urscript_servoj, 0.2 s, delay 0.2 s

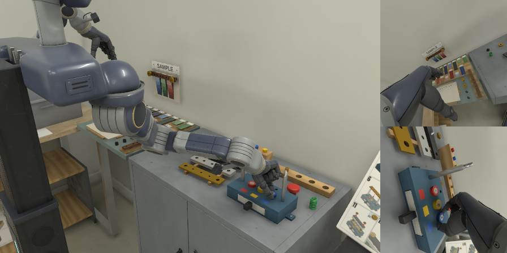R joints -29 52 94 104 -9 -82 -116, 484 -382 961, 24 -41 -88, 86 51 0, 14, tips 15 26 124, 15 66 125, 7 45 63, -10 43 56, -22 42 51. L joints 88 98 -32 118 98 -112 48, 322 331 1303, 0 -1 -100, -97 -26 0, 96, tips 15 12 123, 21 -106 124, 4 -106 125, -13 -107 122, -28 -104 102. Torso joints 673. Base. Camera -254 -840 1555, 61 69 -40, 74 -67 -2
servoj([-0.5124, 0.9016, 1.6410, 1.8175, -0.1492, -1.4255, -2.0184]) # right
rq_move(217) # right
set_thumb([0.015, 0.026, 0.124]) # right
set_index([0.015, 0.066, 0.125]) # right
set_middle([0.007, 0.045, 0.063]) # right
set_ring([-0.010, 0.043, 0.056]) # right
set_little([-0.022, 0.042, 0.051]) # right
servoj([1.5291, 1.7094, -0.5501, 2.0666, 1.7137, -1.9598, 0.8424]) # left
rq_move(0) # left
set_thumb([0.015, 0.012, 0.123]) # left
set_index([0.021, -0.106, 0.124]) # left
set_middle([0.004, -0.106, 0.125]) # left
set_ring([-0.013, -0.107, 0.122]) # left
set_little([-0.028, -0.104, 0.102]) # left
set_torso([0.673])
set_base([0.000, 0.000, 0.0000])

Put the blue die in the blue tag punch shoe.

servoj([-0.5115, 0.9010, 1.6414, 1.8153, -0.1493, -1.4244, -2.0187]) # right
rq_move(198) # right
set_thumb([0.015, 0.021, 0.124]) # right
set_index([0.015, 0.072, 0.125]) # right
set_ring([-0.011, 0.043, 0.056]) # right
set_base([0.000, 0.000, 0.0001])
